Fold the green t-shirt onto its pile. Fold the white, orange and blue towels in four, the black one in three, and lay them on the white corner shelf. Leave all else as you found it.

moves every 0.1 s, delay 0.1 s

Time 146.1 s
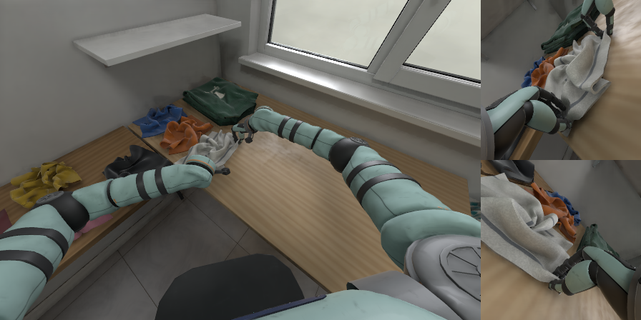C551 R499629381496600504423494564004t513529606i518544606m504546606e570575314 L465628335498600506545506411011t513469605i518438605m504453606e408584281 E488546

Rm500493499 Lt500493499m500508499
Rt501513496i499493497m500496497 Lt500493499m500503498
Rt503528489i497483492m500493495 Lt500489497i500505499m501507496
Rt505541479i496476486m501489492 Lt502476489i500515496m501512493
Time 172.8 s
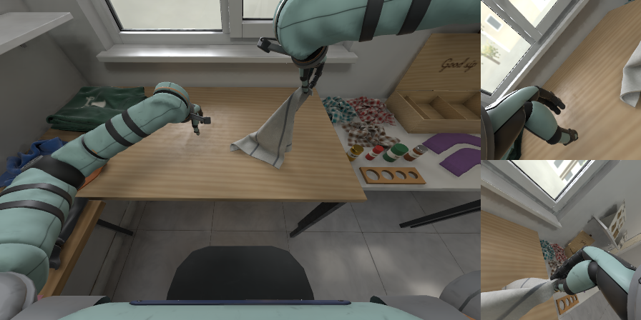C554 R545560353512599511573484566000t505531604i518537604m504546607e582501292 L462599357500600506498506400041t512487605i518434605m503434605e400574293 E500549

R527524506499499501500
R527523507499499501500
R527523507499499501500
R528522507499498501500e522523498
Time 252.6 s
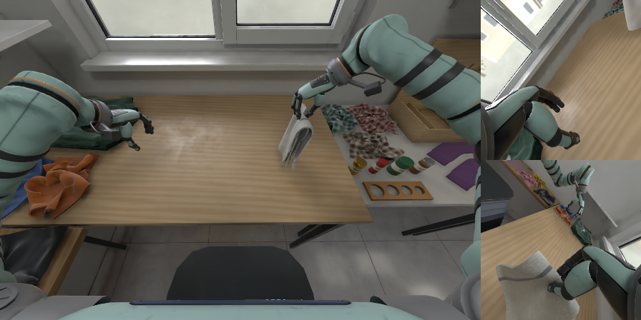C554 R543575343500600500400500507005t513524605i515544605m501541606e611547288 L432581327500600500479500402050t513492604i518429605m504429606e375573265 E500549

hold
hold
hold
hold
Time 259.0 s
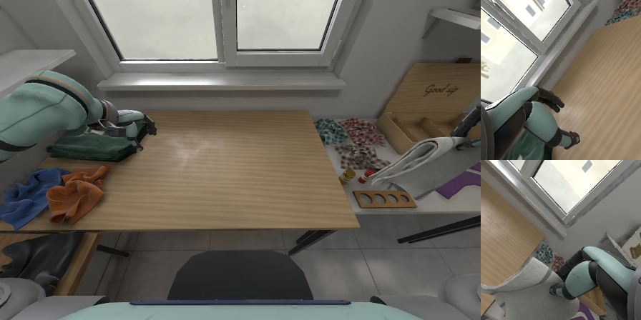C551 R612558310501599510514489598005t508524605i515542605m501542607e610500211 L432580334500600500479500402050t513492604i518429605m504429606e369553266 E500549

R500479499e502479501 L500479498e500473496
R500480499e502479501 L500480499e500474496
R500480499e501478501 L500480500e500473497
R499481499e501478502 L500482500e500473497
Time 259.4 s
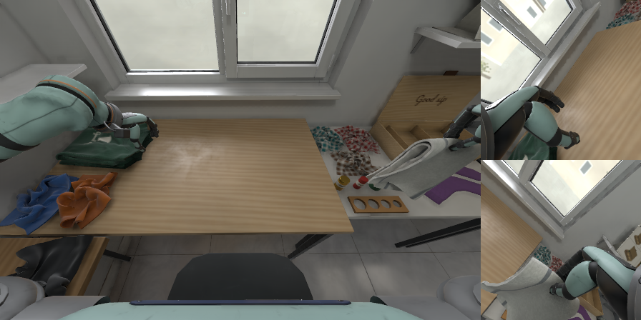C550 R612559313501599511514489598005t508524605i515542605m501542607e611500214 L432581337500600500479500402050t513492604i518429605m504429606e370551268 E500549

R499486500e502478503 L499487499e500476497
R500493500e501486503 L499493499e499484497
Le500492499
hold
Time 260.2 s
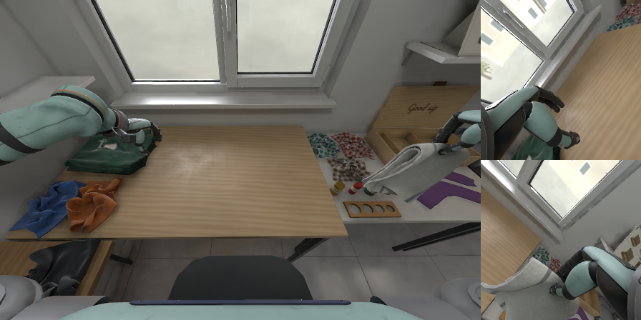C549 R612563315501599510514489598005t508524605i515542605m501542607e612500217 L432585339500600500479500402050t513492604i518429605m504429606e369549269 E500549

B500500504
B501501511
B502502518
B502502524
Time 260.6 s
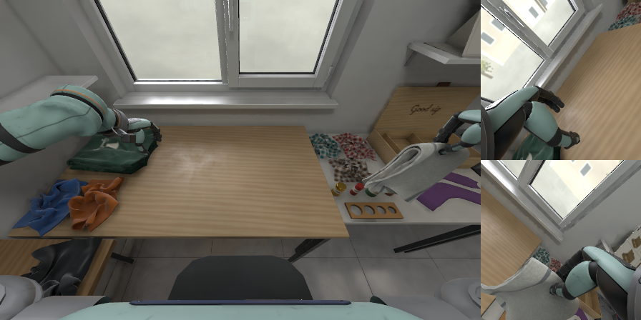C549 R612563315501599511514489598005t508524605i515542605m501542607e611500218 L432585339500600500479500402050t513492604i518429605m504429606e369549269 E500549

B502502530
B503502537
B504503543
B504503548
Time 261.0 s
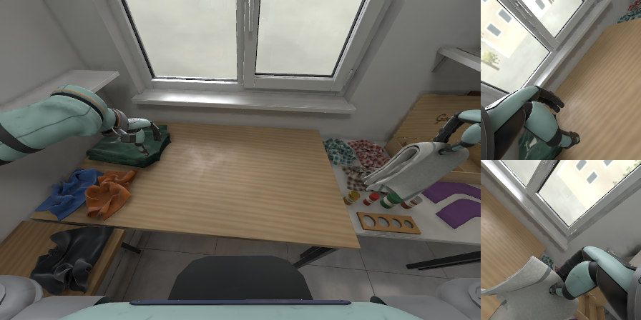C549 R612563315501599511514489598005t508524605i515542605m501542607e612500217 L432585339500600500479500402050t513492604i518429605m504429606e370549269 E500549

B504504554
B505504559
B505504563
B505505568
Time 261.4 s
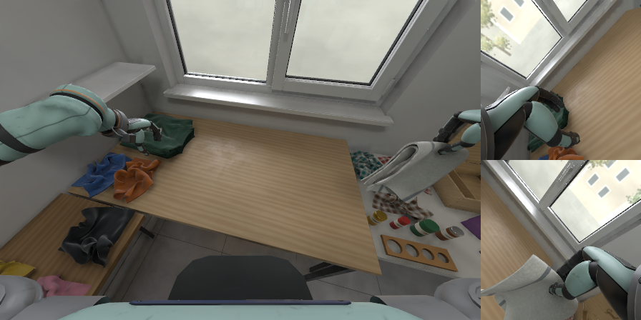C549 R612563315501599511514489598005t509524605i515542605m501542607e611500217 L432585339500600500479500402050t513492604i518429605m504429606e369549269 E500549

B505506571
B506505574
B506505577
B506506580
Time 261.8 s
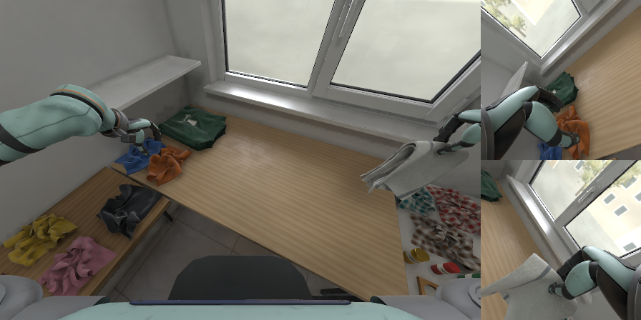C549 R612563315501599510514489598005t510524605i515543605m501542607e612500217 L432585339500600500479500402050t513492604i518429605m504429606e370549269 E500549

B506506580
B507506581
B507506582
B506506582
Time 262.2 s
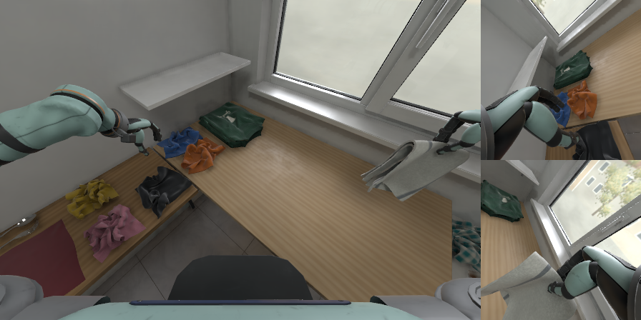C549 R612563315501599510514489598005t512524605i515543605m501541607e611500217 L432585339500600500479500402050t513492604i518429605m504429606e369549269 E500549

B506506581
B506506580
Rt502524492 B506506578
B506505576
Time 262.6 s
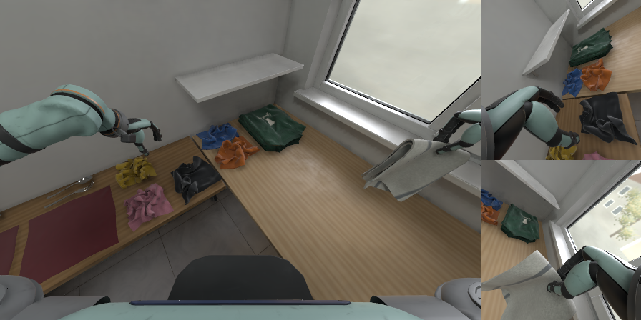C549 R612563315501599510515490598005t513524605i515543605m501540607e611500217 L432585339500600500479500402050t513492604i518429605m504429606e369549269 E500549

B506505573
B505505569
B505505565
B505504561
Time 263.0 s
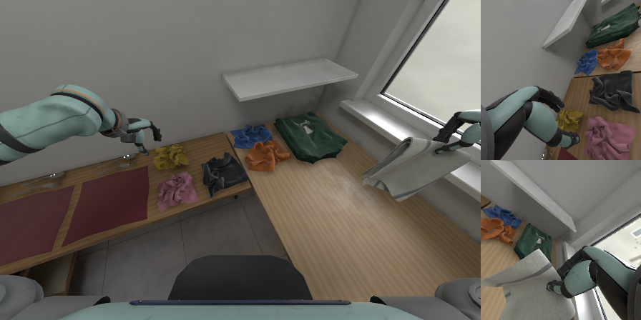C549 R612563315501599510514490598004t515525605i514543606m502540607e611500217 L432585339500600500479500402050t513492604i518429605m504429606e369549268 E500549

B505504557
B504504552
B503503546
B503502540
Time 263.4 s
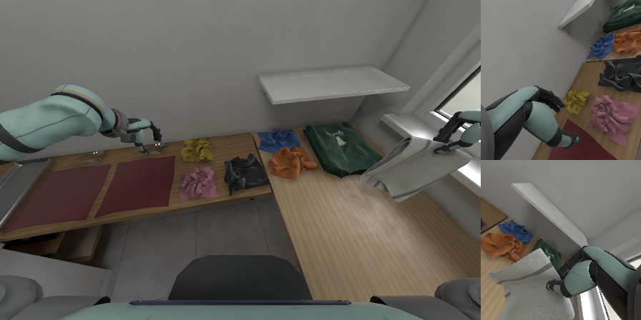C549 R612563315501599510515490598003t516525605i514544606m502540606e612500217 L432585339500600500479500402050t513492604i518429605m504429606e369549269 E500549

R500498497500500500500 B503502534
B502502528
B502502521
R500498499 B502501515
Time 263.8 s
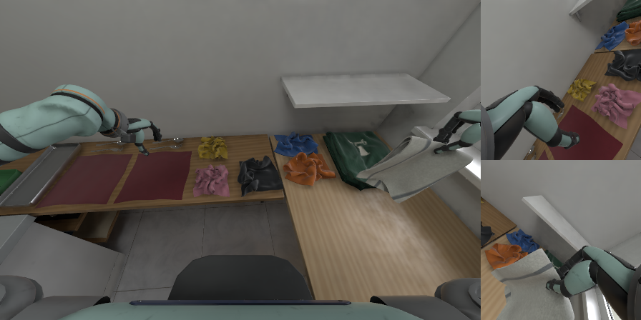C549 R612563315501599510514490598003t517526605i514544606m502539606e611500217 L432585339500600500479500402050t513492604i518429605m504429606e369549269 E500549

B501500508
hold
hold
hold
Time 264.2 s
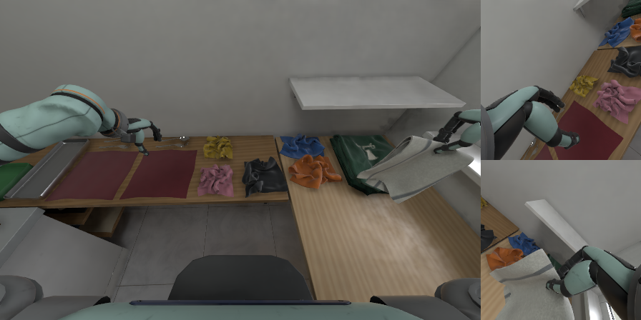C549 R612562315501599510515490598003t517526605i514544606m502539606e612500217 L432585339500600500479500402050t513492604i518429605m504429606e370549268 E500549

hold
hold
hold
hold
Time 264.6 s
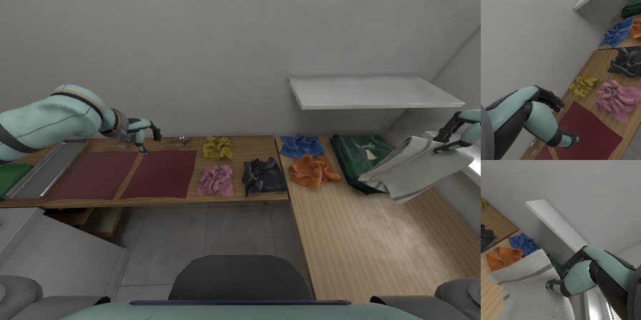C549 R612562315501599510514490598003t517526605i514544606m502539606e611500217 L432585339500600500479500402050t513492604i518429605m504429606e369549269 E500549

hold
hold
hold
hold
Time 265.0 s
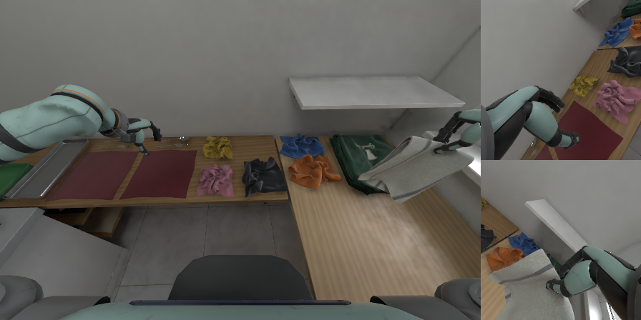C549 R612562315501599510514490598003t517526605i514544606m502539606e611500217 L432585339500600500479500402050t513492604i518429605m504429606e369549269 E500549

hold
hold
hold
hold
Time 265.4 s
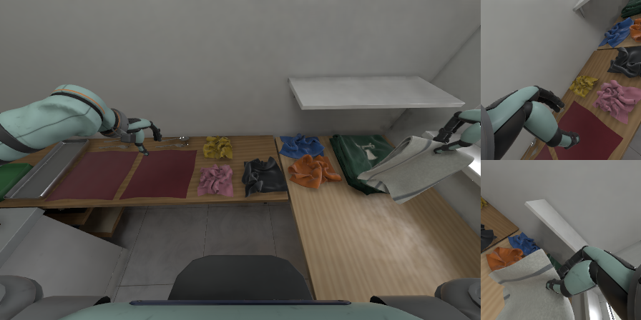C549 R612562315501599510514490598003t517526605i514544606m502539606e611500217 L432585339500600500479500402050t513492604i518429605m504429606e369549269 E500549

hold
hold
hold
hold
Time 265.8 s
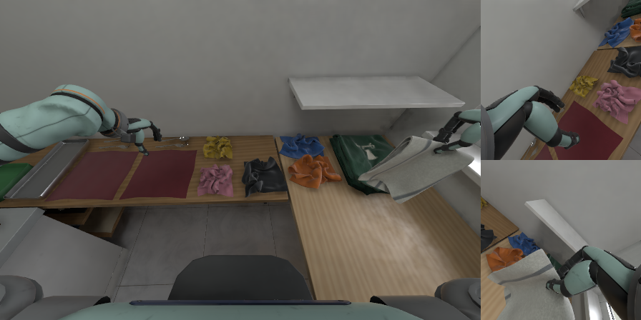C549 R612562315501599510514490598003t517526605i514544606m502539606e611500217 L432585339500600500479500402050t513492604i518429605m504429606e369549269 E500549

hold
hold
hold
hold
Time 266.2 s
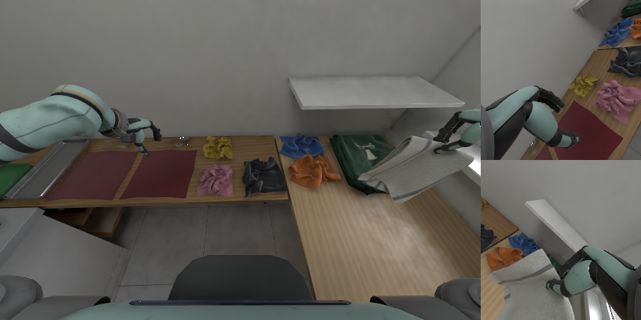C549 R612562315501599510514490598003t517526605i514544606m502539606e611500217 L432585339500600500479500402050t513492604i518429605m504429606e369549269 E500549

hold
hold
hold
hold
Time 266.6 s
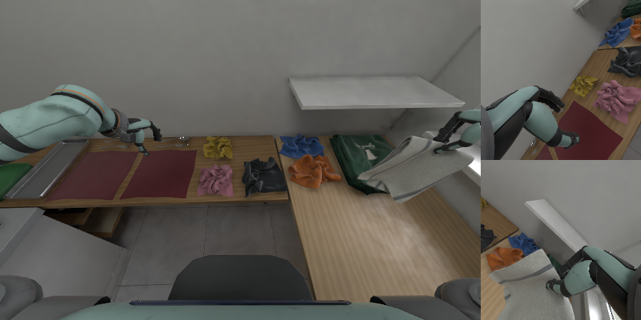C549 R612562315501599510514490598003t517526605i514544606m502539606e611500217 L432585339500600500479500402050t513492604i518429605m504429606e369549269 E500549

hold
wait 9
E492498
E469492
E436484
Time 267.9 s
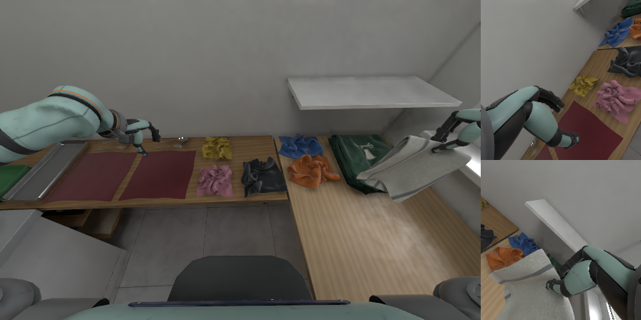C549 R610563317501599510513490599003t517526605i514544606m502539606e612500219 L430585337500600500481500402050t513492604i518429605m504429606e369549266 E499548

E404476
E383470
E377469
E389472
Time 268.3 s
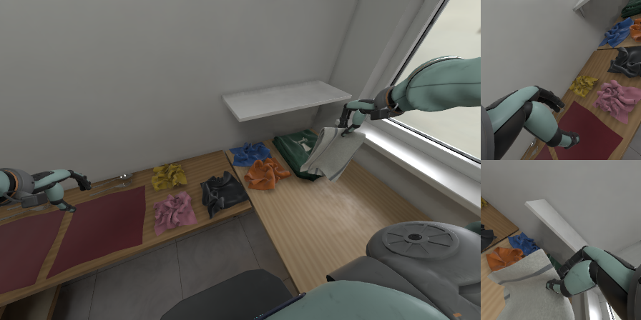C543 R566565353497599510472490595003t517526605i514544606m502539606e607502265 L392587299500600500522500402050t513492604i518429605m504429606e365551210 E475542

E417479
E452488
hold
hold
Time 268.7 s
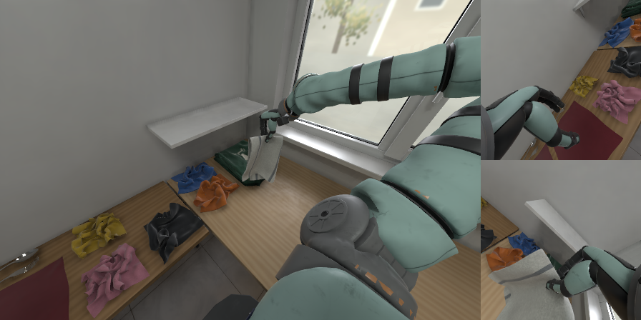C538 R519567368494599508441490580003t517526605i514544606m502539606e588504298 L375589258500600500554500416050t513492604i518429605m504429606e380553164 E455537

hold
hold
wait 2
B502500500
B509497501
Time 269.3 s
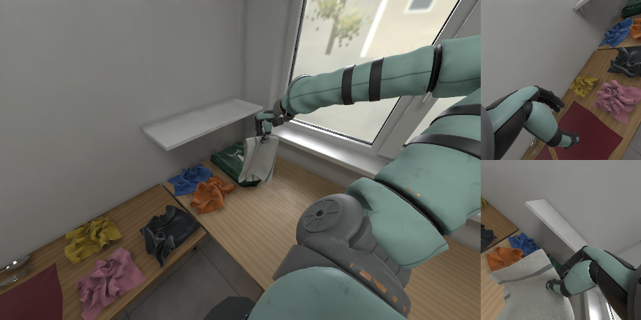C537 R517567368493599508440490579003t517526605i514544606m502539606e587504299 L375589256500600500555500417050t513492604i518429605m504429606e381553163 E454537

B522493502
B535490502
B545488502
B552485503
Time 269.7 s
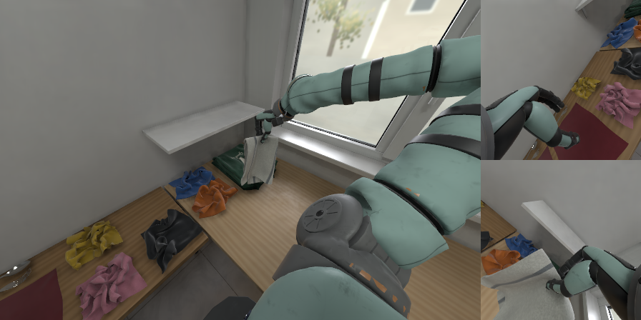C537 R517566369493599509440489579003t517526605i514544606m502539606e585504304 L374588257499600501555501417050t513492604i518429605m504429606e379553167 E454537

B556484504
B556484504
B552485503
B545487502
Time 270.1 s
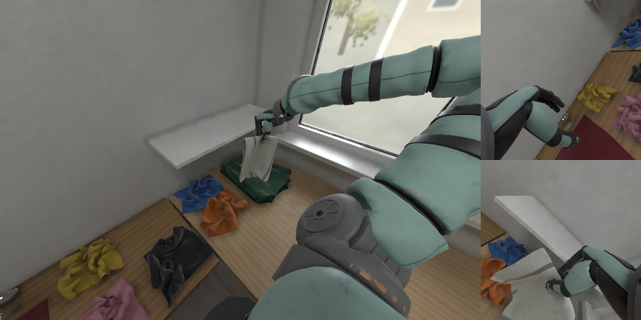C538 R518567368494600508440490579003t517526605i514544606m502539606e588504298 L375589256500600500555500417050t513492604i518429605m504429606e382553161 E454537

B534490502
B522494502
B510498501
hold
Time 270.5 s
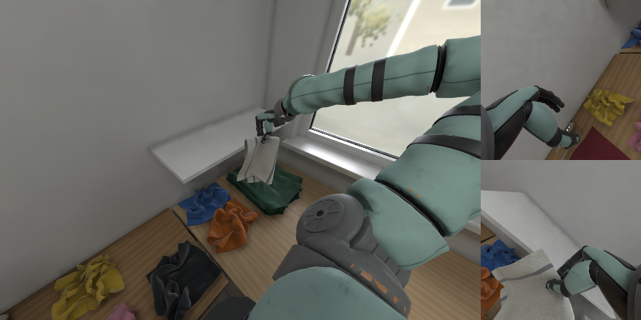C538 R518567367494600508440490579003t517526605i514544606m502539606e589504296 L375589255500600499555499417050t513492604i518429605m504429606e382552160 E454537

hold
hold
hold
hold
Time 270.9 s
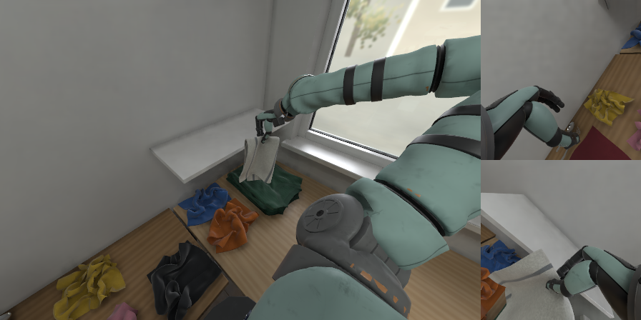C537 R518566368493599509440489579003t517526605i514544606m502539606e587504300 L375588256500600500555500417050t513492604i518429605m504429606e380553164 E454537

hold
hold
hold
hold
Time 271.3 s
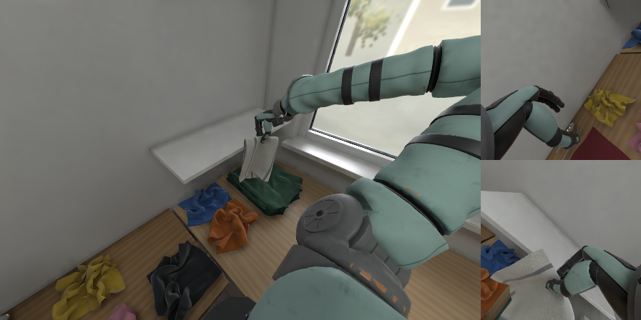C538 R518567368494599508440490579003t517526605i514544606m502539606e587504299 L375589256500600500555500417050t513492604i518429605m504429606e381553162 E454537

R501498498
hold
hold
hold
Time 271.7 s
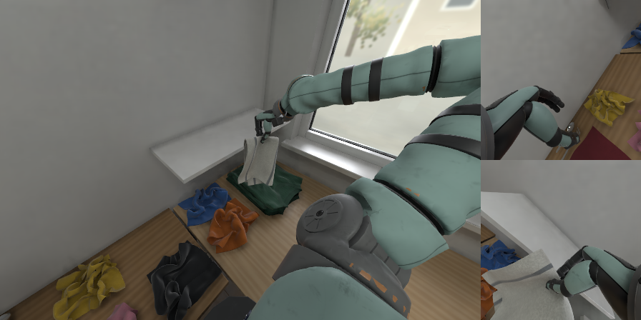C537 R517567368493599508440489579003t517526605i514544606m502539606e587504300 L374589256500600500555500417050t513492604i518429605m504429606e381553163 E454537

L500499500
hold
hold
hold
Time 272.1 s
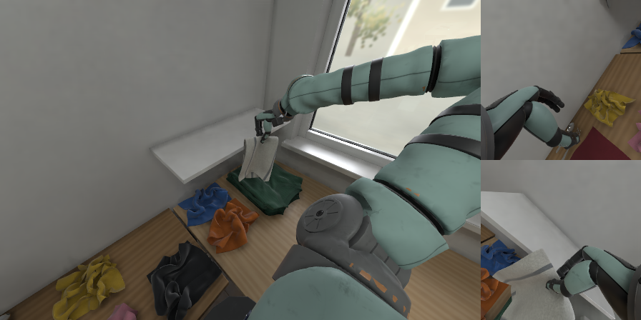C537 R517567368494599508440490579003t517526605i514544606m502539606e587504300 L374589256500600500555500417050t513492604i518429605m504429606e381553163 E454537

hold
hold
hold
hold
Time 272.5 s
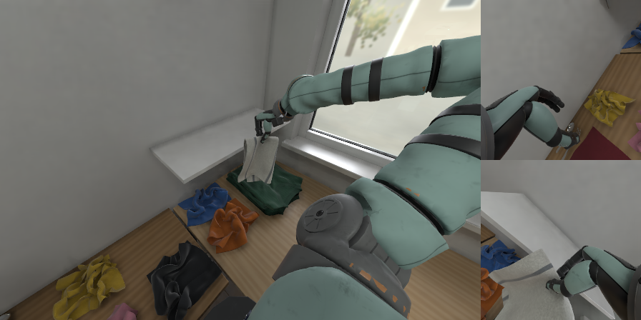C537 R517567368493599508440490579003t517526605i514544606m502539606e587504300 L374589256500600500555500417050t513492604i518429605m504429606e381553163 E454537

hold
hold
hold
hold
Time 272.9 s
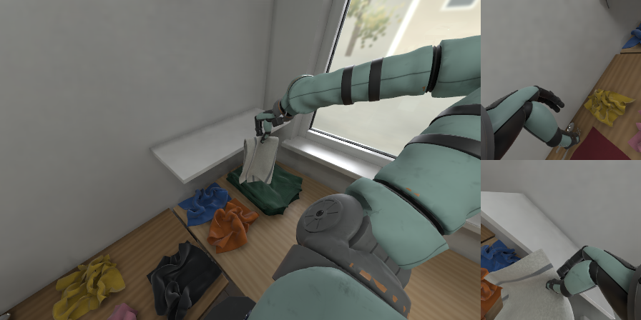C537 R517567368493599508440490579003t517526605i514544606m502539606e587504300 L374589256500600500555500417050t513492604i518429605m504429606e381553163 E454537

hold
hold
hold
hold
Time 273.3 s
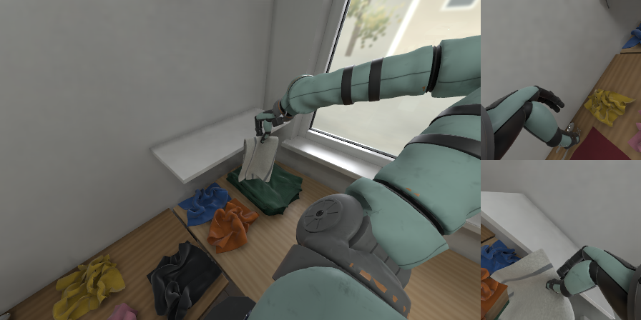C537 R517567368493599508440490579003t517526605i514544606m502539606e587504300 L374589256500600500555500417050t513492604i518429605m504429606e381553163 E454537

hold
hold
hold
hold
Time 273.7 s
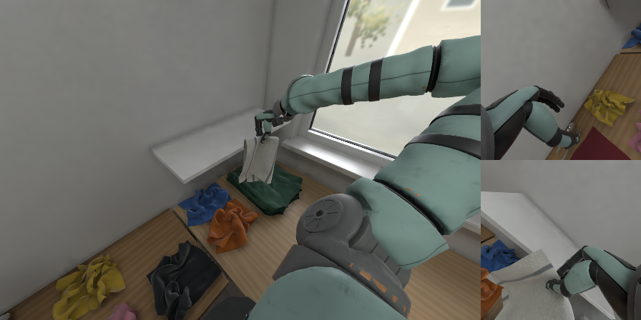C537 R517567368493599508440490579003t517526605i514544606m502539606e587504300 L374589256500600500555500417050t513492604i518429605m504429606e381553163 E454537

hold
hold
hold
hold
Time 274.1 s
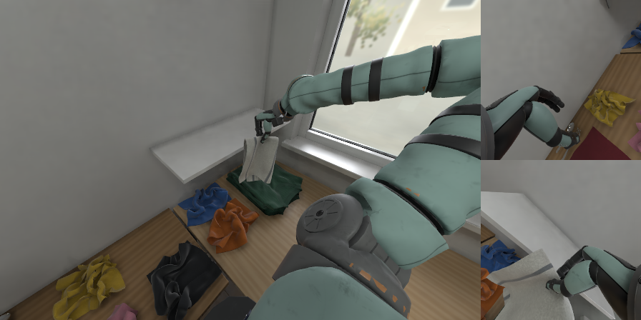C537 R517567368493599508440490579003t517526605i514544606m502539606e587504300 L374589256500600500555500417050t513492604i518429605m504429606e381553163 E454537

hold
hold
hold
hold
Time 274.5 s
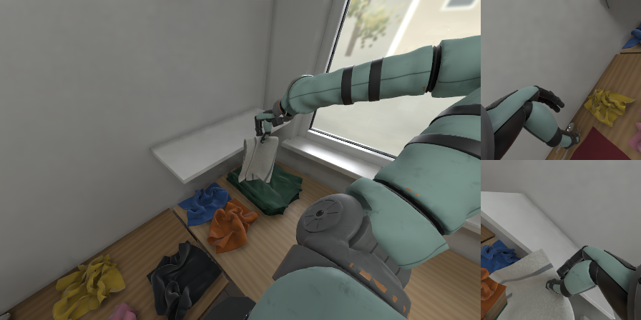C537 R517567368493599508440490579003t517526605i514544606m502539606e587504300 L374589256500600500555500417050t513492604i518429605m504429606e381553163 E454537

Re507509503
Re514520508
Re516525510
Re514526510
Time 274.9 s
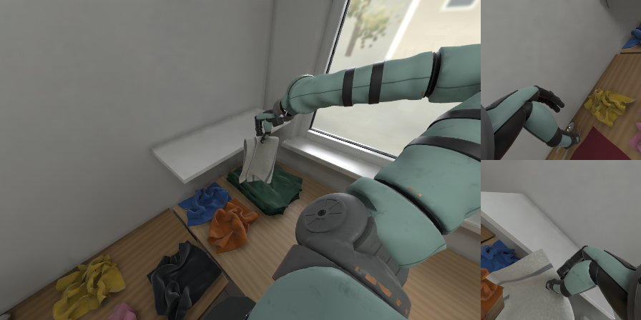C537 R517567368493599508440490579003t517526605i514544606m502539606e590508301 L375589256500600500555500417050t513492604i518429605m504429606e381553163 E454537

Re512525509
Re510523509
Re508522508
Re506521508
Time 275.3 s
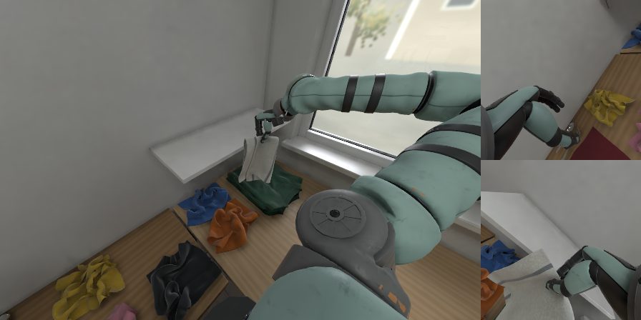C537 R517567368493599508440489579003t517526605i514544606m502539606e596519305 L374589256500600500555500417050t513492604i518429605m504429606e381553163 E454537

Re505521508
Re504519507
Re503520507
Re502521507
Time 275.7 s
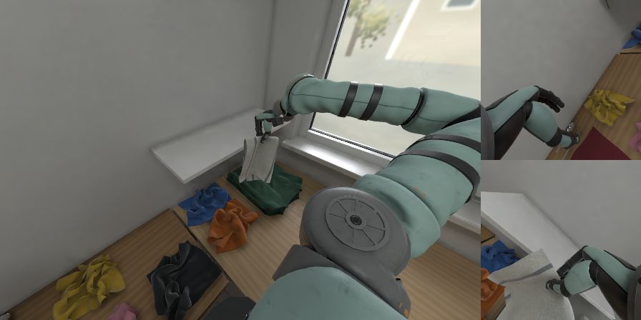C537 R517567368493599508440490579003t517526605i514544606m502539606e598529309 L374589256500600500555500417050t513492604i518429605m504429606e381553163 E454537

Re501520507
Re500521507
Re499521507
Re499525507
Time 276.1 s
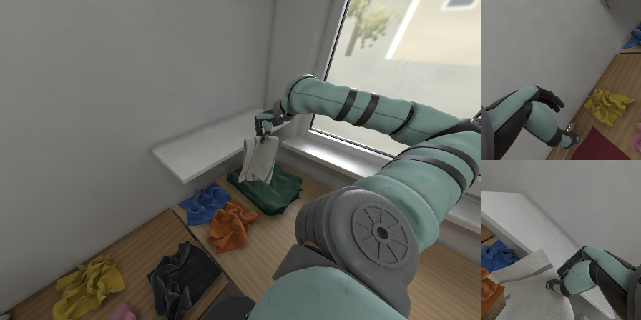C537 R517567368493599508440490579003t517526605i514544606m502539606e599538312 L374589256500600500555500417050t513492604i518429605m504429606e381553163 E454537

Re497521507
hold
hold
hold
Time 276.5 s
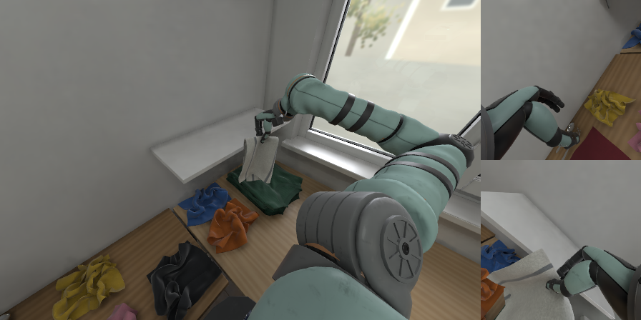C537 R517567368493599508440490579003t517526605i514544606m502539606e598546314 L374589256500600500555500417050t513492604i518429605m504429606e381553163 E454537

hold
hold
hold
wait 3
R505497502500499500500
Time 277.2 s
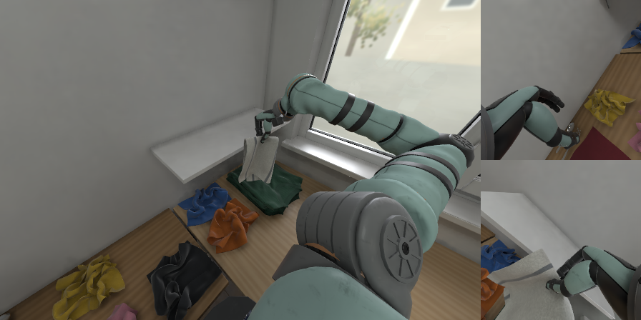C537 R517567368494599508440490579003t517526605i514544606m502539606e598546314 L374589256500600500555500417050t513492604i518429605m504429606e381553163 E454537

R511497505
R516496509500498500500e502507496
R520495513499497499500e502509497
R523494516499496499500
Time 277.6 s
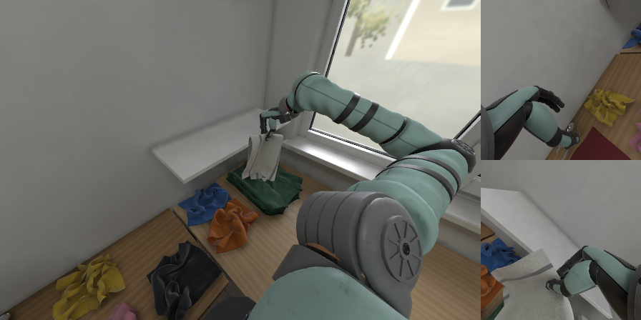C537 R523566372494600507438490578003t517526605i514544606m502539606e599547313 L374589256500600500555500417050t513492604i518429605m504429606e381553163 E454537

R525494519500496499500
R525494521500496499500
R524494522500496499500e498500503
R523494522500496499500e495501507
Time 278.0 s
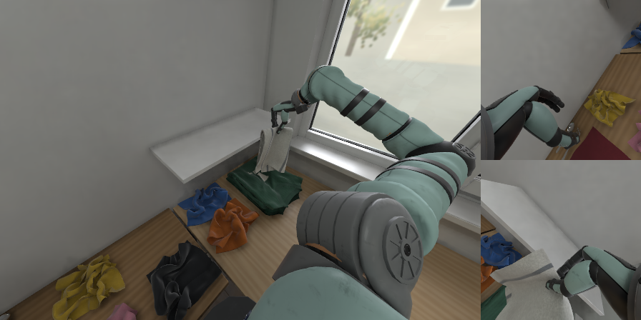C537 R534564381494600506433492573003t517526605i514544606m502539606e599549312 L374589256500600500555500417050t513492604i518429605m504429606e381553163 E454537

R524494522500496499500
R523495523500496499500
R522495523500495499500
R521494523500495500500
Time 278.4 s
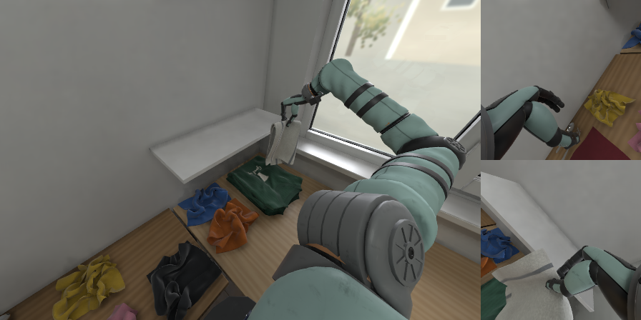C537 R544562391495600504427493568002t518526605i514544606m502539606e597548315 L374589256500600500555500417050t513492604i518429605m504429606e381553163 E454537

R520494525501495500500e490489514
R519495526501495499500e487487516
R517496526501495499500
R512497527501494500500
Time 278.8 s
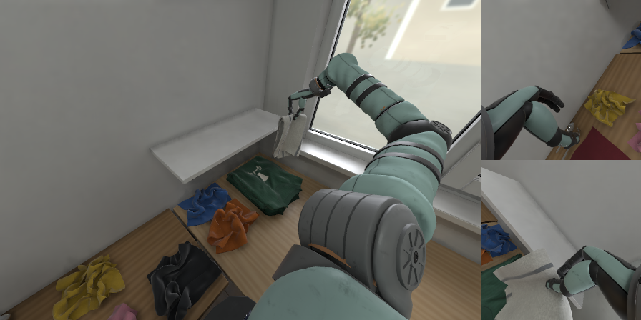C537 R553561403494600504422493562002t518526605i514544606m502538606e592542321 L374589256500600500555500417050t513492604i518429605m504429606e381553163 E454537

R506496527502494500500
R499496520
R494496512502500500500
R493498509502501500500
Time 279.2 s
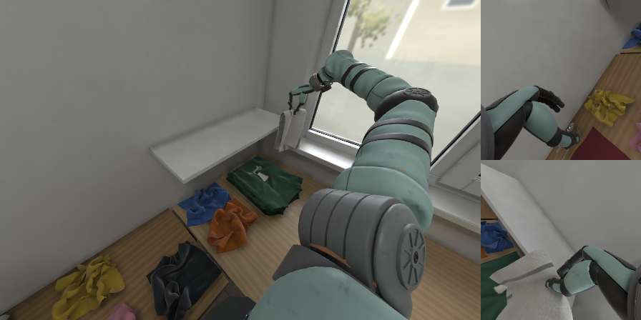C538 R555560413493600505418492556002t519527605i514544606m502538606e583529328 L374589256500600500555500417050t513492604i518429605m504429606e381553162 E454537

R493498508502501500500e491495507
R493498508e492501508
R492499510502500501500e492506509
R489500512e489509512
